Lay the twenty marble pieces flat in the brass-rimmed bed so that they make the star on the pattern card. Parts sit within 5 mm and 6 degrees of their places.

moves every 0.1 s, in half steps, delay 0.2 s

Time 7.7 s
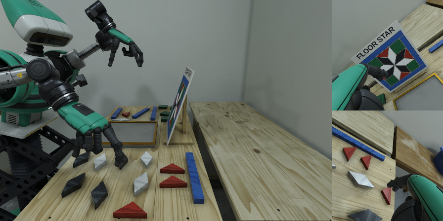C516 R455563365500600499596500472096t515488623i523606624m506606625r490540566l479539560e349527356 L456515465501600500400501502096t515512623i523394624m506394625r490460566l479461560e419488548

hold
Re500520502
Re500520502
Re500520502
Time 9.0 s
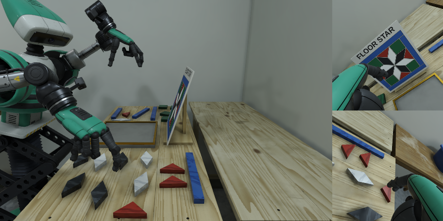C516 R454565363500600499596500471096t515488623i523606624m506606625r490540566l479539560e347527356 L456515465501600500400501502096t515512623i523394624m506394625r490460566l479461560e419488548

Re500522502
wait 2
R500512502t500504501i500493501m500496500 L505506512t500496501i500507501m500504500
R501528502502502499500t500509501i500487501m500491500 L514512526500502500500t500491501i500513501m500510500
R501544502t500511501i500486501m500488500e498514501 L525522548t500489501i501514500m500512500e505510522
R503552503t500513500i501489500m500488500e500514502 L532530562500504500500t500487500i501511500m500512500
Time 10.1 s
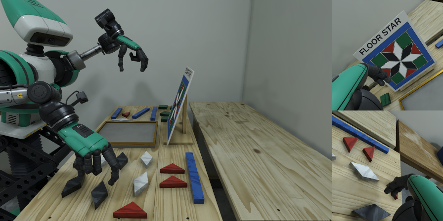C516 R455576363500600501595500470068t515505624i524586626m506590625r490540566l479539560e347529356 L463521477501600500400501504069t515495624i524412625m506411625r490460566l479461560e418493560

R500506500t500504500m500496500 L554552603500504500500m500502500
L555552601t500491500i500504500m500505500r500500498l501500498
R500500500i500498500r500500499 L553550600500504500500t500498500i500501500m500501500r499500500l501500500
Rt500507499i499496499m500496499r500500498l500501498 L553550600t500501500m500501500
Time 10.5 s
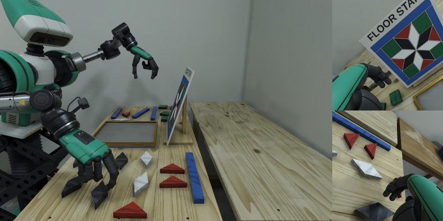C516 R455579364500600500595500469052t515512624i524579626m506580625r490540566l479539560e347531356 L474532498500600500400500507063t515492624i524415625m506414625r490460566l478461559e415502577

R500500500t500501500i500501500m501500500r501500500l500501500 L555552601500502500500i500498500r500500501e466534551
Ri500502500 L555554601500502498500e468530543
Rr500500501 L553554600500504498500e472530536
Rm500501500 L553556600e478532527
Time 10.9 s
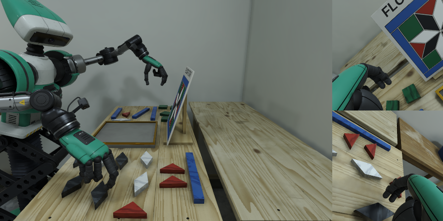C516 R455579364500600500595500469044t515517624i523576625m506576625r490540565l478539559e347531356 L485543519500600500400500509059t515490624i524416625m506416625r490460566l479461559e409511588

L553554598498504500500e479530524
L553554598e485526517
L551558598500502498500e491524510
L552556596500502498500
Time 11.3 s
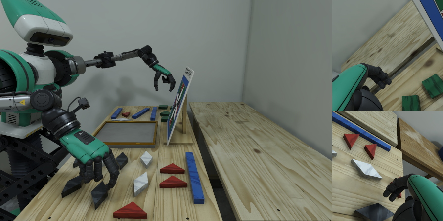C516 R455578364500600500595500469048t515515624i524578625m507578625r490540566l478540560e347530356 L496554539500600500401500512060t515491624i524416625m506416625r490460566l479461559e404517594

L547554589500504498500
L542554579
L535544563500502498500
L527538548500502498500
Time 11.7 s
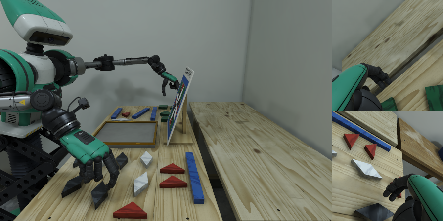C516 R455579364500600500595500469048t515515624i524578625m507578625r490540566l478540560e347530356 L506566559500600500401499514060t515491624i524416625m506416625r490460566l479461559e403522595

L518530534
L511524521500502500500
L507516512
L502510507
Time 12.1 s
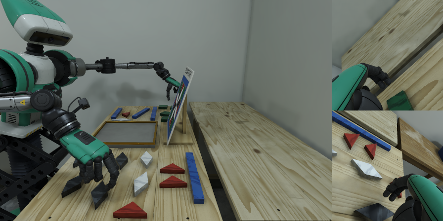C516 R455579364500600500595500469048t515515624i524578625m507578625r490540566l478540560e347530356 L512575570500600500401500516060t515491624i524416625m506416625r490460566l479461559e405526593

L501506502
hold
L500500500
hold
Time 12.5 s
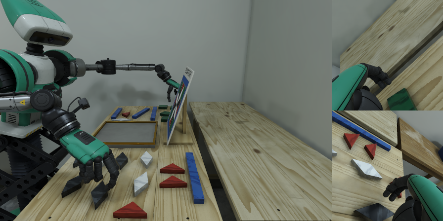C516 R455579364500600500595500469048t515515624i524578625m507578625r490540566l478540560e347530356 L513577572500600500401499517060t515491624i524416625m506416625r490460566l479461559e406527593

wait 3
R501500502
R502500507 L500498498
R502500507
hold
R500498500
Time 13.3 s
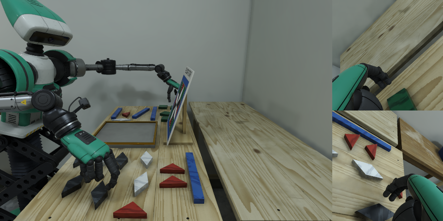C516 R455579364500600500595500469048t515515624i524578625m507578625r490540566l478540560e348530356 L513578572500600500401500517060t515491624i524416625m506416625r490460566l479461559e406527593

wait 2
R499502496e498510501
R496504491500498502500
R494510490
R497516495
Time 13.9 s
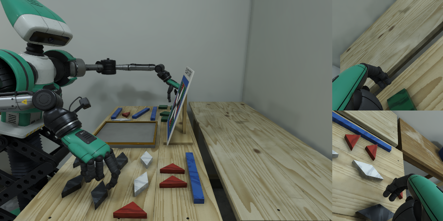C516 R456579364500600500595500469048t515515624i524578625m507578625r490540566l478540560e348530356 L513577572500600500401500517060t515491624i524416625m506416625r490460566l479461559e406527593

R498524500
R500524500e500510502
R500520500e500516502
R500514500
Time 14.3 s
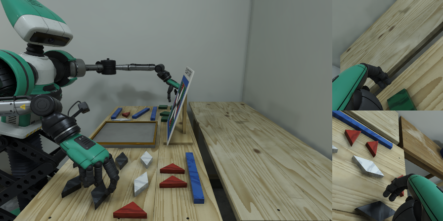C516 R455582363499600500595501470048t515515624i524578625m507578625r490540566l478540560e347531356 L513577572500600500401500517060t515491624i524416625m506416625r490460566l479461559e406527593

R498510500 L498500500
R500504500
hold
Rt500501500i500499500m500499500
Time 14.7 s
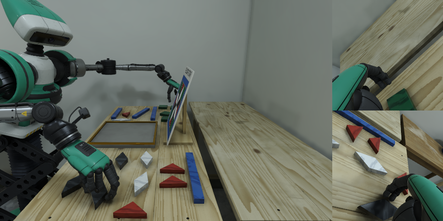C516 R455586363499600500595501470048t515515624i524578625m507578625r490540566l478540560e347533356 L513578572500600500401500517060t515491624i524416625m506416625r490460566l479461559e406527593

Rt500507500i500493500m500493500
Rt500508500i500492500m500492500
Rt500505500i500498500m500498500r500500499l501500499
Rt500499500i500498500m500498500r500501500
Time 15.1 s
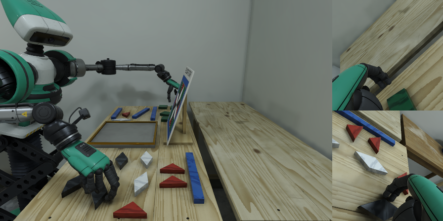C516 R455586363499600500595501470044t515517624i524576625m507576625r490540566l478540560e347533356 L513577572500600500401500517060t515491624i524416625m506416625r490460566l479461559e406527593

Rt500502500
Rt500508498i500495499m500495498r500500498l500500499
Rt501514497i499493499m499493498r500500497l500500497
Rt501514497r500500497
R500494500i499492498m500493498r500500497l501500498
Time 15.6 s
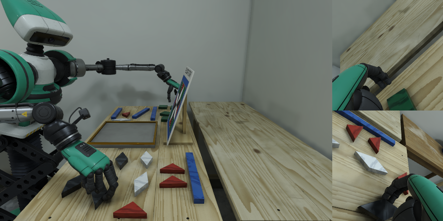C516 R455586363499600500595501470034t515522624i524571625m507571625r490541565l479540559e347533356 L513577572500600500401500517060t515491624i524416625m506416625r490460566l479461559e406527593

R500486500r500500497l501501498
R501480504500496500500t501514497r500500497l500500498
R501476511500492500500r500500497l500500498
R502472525500484500500
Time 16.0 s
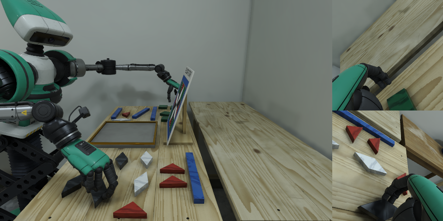C516 R455584363499600500595501470033t515522624i524570625m507570625r490540561l479540555e347533356 L513577572500600500401500517060t515491624i524416625m506416625r490460566l479461559e406527593

R504470542500472500500i499493499r500501497l500501498
R509472562500462500500
R511474579500456498500
R511476592502454500500r499501499l500501498
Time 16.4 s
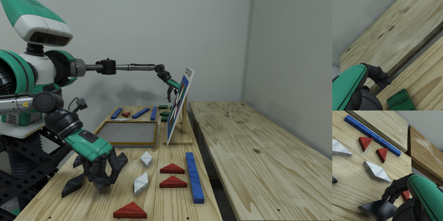C516 R456579369499600500599501485033t515522624i523570625m507570625r490541558l479541553e348533356 L513577572500600500401500517060t515491624i524416625m506416625r490460566l479461559e406527593

R512478598502452500500
R513480602502452500500
R512484604502452499500r500501499
R514488607502452499500
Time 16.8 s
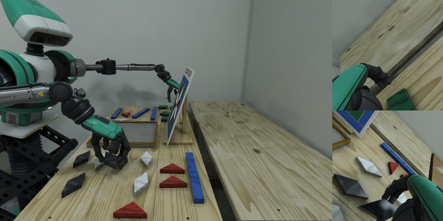C516 R458574389499600500598501518033t515522624i523570625m507570625r490542556l478542551e354530356 L513577572500600500401500517060t515491624i524416625m506416625r490460566l479461559e406527593

R512490606500454500500
R512490604500454500500e570460510
R514492607502452500500e574464517 Le498494501
R514494607502452500500e578466524
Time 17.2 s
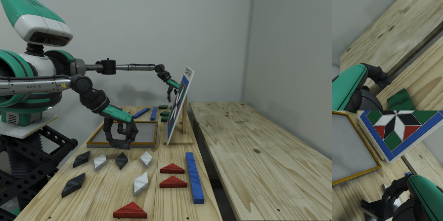C516 R461572410499600499587501550033t515522624i523570625m507570625r490543556l478542551e365522356 L513577572500600500401500517060t515491624i524416625m506416625r490460566l479461559e406527593

R514494607502454499500e581464531
R514498605502454499500e583470538
R514498605502452500500e586468549
R516500605502450500500e585470555
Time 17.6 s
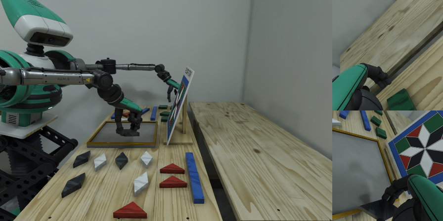C516 R463571433499600500565501576033t515522624i523570625m507570625r490543556l478542551e381514361 L513577572500600500401500517060t515491624i524416625m506416625r490460566l479461559e406526593

R515504603502450499500e581474562
R513506594502452499500e575486563
R511508584502456499500
R509512568502462499500
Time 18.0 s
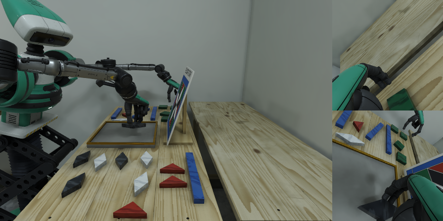C516 R466571454499600500534501594033t515522624i523570625m507570625r490543556l478542551e399508373 L513578572500600500401500517060t515491624i524416625m506416625r490460566l479461559e406526593

R507512551500468498500
R504512534500476500500
R503508521502482500500
R501508511502488500500
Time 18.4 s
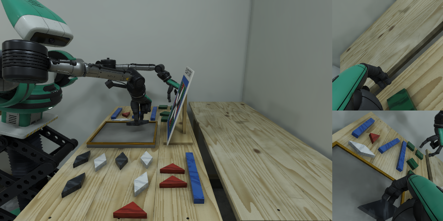C516 R468574468499600500509500600033t515522624i523570625m507570625r490543556l478542551e410509384 L513578572500600500401500517060t515491624i524416625m506416625r490460566l479461559e406526593

R500508506
hold
R500502500
hold
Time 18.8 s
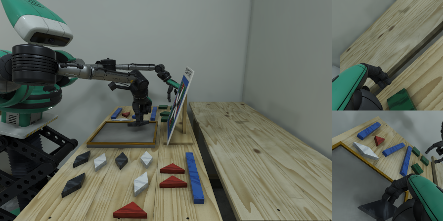C516 R468576470499600501501499600033t515522624i523570625m507570625r490543556l478542551e414512387 L513577572500600500401500517060t515491624i524416625m506416625r490460566l479461559e406526593

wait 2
R498500501 L496510501
R495502503500498498500 L491522502
L493526504
R498504501 L498524501
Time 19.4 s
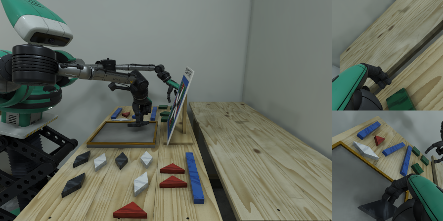C516 R468576470499600501502499600033t515522624i523570625m507570625r490543556l478542551e414512387 L513579572500600500401500517060t515491624i524416625m506416625r490460566l479461559e406527593

R500510500 L500524500
R500518500 L499524498
R500522500 L498518500
R500520500 L500512500
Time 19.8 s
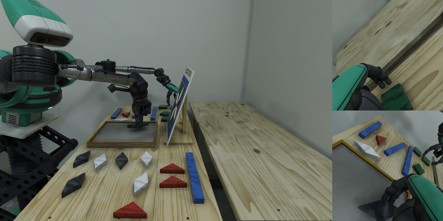C516 R468578470500600501501499600033t515522624i523570625m507570625r490543556l478542551e414512387 L512584572500600500401500517060t515491624i524416625m506416625r490460566l479461559e406529593

R498514500 L500506500
R498508500
hold
R500500500
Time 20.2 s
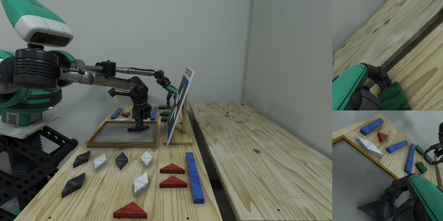C516 R468582470500600501501499600033t515522624i523570625m507570625r490543556l478542551e414514387 L512587572500600500401500517060t515491624i524416625m506416625r490460566l479461559e406530593

Rt501510498i500494499m499495499 Lt500497500i500503500m500503500
Rt500504500i500498500m500498500 Lt500495500i500505500m500505500
Rt500499500i500501500m500501500 Lt500495500i500505500m500505500
Rt500499500i500501500 Lt500496500i500505500m501505500
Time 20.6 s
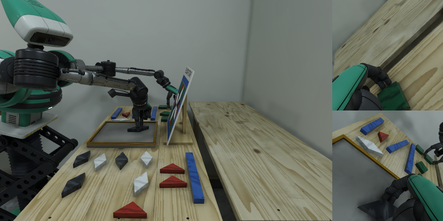C516 R468582470500600501501499600033t515522624i524570626m506571625r490543556l478542551e414514387 L512587572500600500401500517057t515489624i524418625m506417625r490460566l479461559e406530593

Rt500498500i500502500m500502500 Lt500501500i500501500m501505500
Rt500498500i500502500m500502500 Lt500496500i500502500m500502500
Rt500497500i500503500m500503500 Lt500489499i499504500m500503499r500500498l500500498
Rt500498500i500503500r500499502l500499502 Lt501484498i499507499m499505498r500500497
Rm500502500r500499504l500499503 Lr500500497l501500497
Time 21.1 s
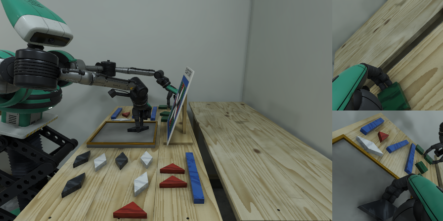C516 R468582470500600501501499600039t515519624i524573626m507573625r490543556l478542551e414514387 L512587572500600500401500517051t515488625i524421625m506422626r490460566l479461559e406530593

Rr500497505l501498506 Lt501484498i500509499m500508498r500500497
Rr500499506l500499504 Lt501485498r500500497l501500498
R500490500l500500502 L500492500r500500497l500500498
R498482500r500501503l500500502 L500484500i499508499r500500497l500500498
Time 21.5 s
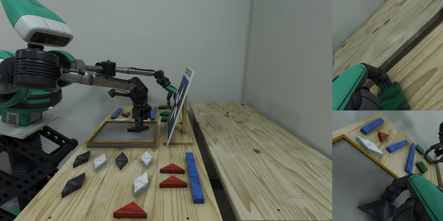C516 R468582470500600501501499600043t515518624i524576626m507576625r490540561l478540555e414514387 L512587572500600500401500517049t515486624i524422625m506421625r490460562l479460556e406530593

R495474495500498500500r500500502 L497474495
R491472487500492500500r500500502 L493466488r500499498l500499498
R481468470500482500500l501500501 L485460469
R467470452500474500500t500498500i500502500m500503500l501500501e474484473 L476456450500498500500e489478510
